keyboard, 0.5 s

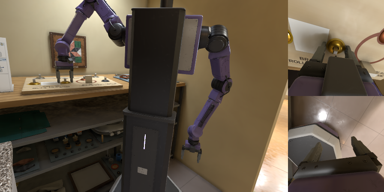R 362 660 872, 0 100 0, 96 0 -27, 94. L -489 197 948, 0 100 0, 78 0 63, 64. Base. Camera 1082, 2 27 96, 100 -7 0

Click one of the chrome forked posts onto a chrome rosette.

L> d13 r54 w25 q2
